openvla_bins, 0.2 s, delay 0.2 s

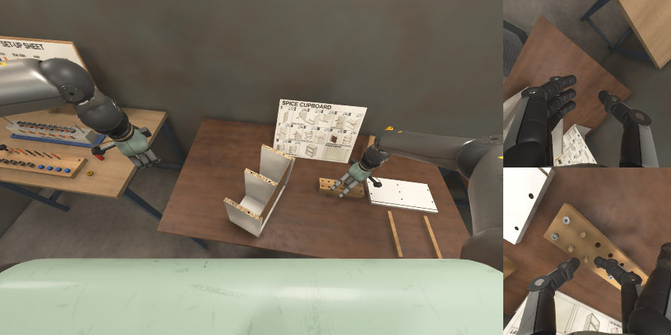R 472 71 885, 0 53 85, -82 49 -31, 21, tips 0 -20 145, 23 103 129, 0 19 147, -23 101 130. L -350 -45 621, -8 32 94, -43 -86 26, 34, tips 0 26 145, 23 -25 147, 0 -25 147, -23 -25 146. Base. Head 0 57. Camera 855, 0 -54 -84

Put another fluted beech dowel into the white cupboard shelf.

128 128 128 128 128 128 28 128 132 128 128 128 128 128 124 128 128 128 128 128 128 128 128 128 128 69 128 128 128 128 128 128 128 128 128 128 128 128 128 128 128 128 128
